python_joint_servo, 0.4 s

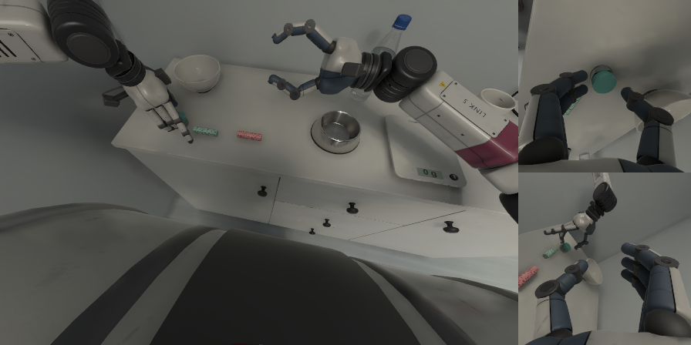R joints 84 39 116 102 147 36 133, 595 44 208, -3 100 3, 43 -2 90, 50, tips 0 -35 145, 23 33 146, 0 33 146, -23 33 147. L joints 148 69 49 125 -97 -64 -95, 565 321 50, 31 -5 -95, 83 51 24, 50, tips 0 35 145, 23 -33 147, 0 -33 147, -23 -103 129. Torso joints 94. Camera 242 13 406, 45 9 -89, 20 -98 0
right.servo_j([1.469, 0.672, 2.029, 1.784, 2.563, 0.631, 2.313])
right.gripper.move(0.050)
right.move_thumb(0.000, -0.035, 0.145)
right.move_index(0.023, 0.033, 0.146)
right.move_middle(0.000, 0.033, 0.146)
right.move_ring(-0.023, 0.033, 0.147)
left.servo_j([2.588, 1.212, 0.855, 2.187, -1.698, -1.120, -1.655])
left.gripper.move(0.050)
left.move_thumb(0.000, 0.035, 0.145)
left.move_index(0.023, -0.033, 0.147)
left.move_middle(0.000, -0.033, 0.147)
left.move_ring(-0.023, -0.103, 0.129)
torso.move(0.094)

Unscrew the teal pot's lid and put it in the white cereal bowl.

right.servo_j([1.470, 0.673, 2.029, 1.786, 2.563, 0.630, 2.314])
right.move_middle(0.000, 0.034, 0.146)
right.move_ring(-0.023, 0.034, 0.147)
left.servo_j([2.553, 0.985, 0.878, 1.925, -1.337, -1.288, -1.820])
left.gripper.move(0.052)
left.move_thumb(0.000, 0.036, 0.145)
left.move_index(0.023, -0.034, 0.147)
left.move_middle(0.000, -0.034, 0.147)
left.move_ring(-0.023, -0.102, 0.130)
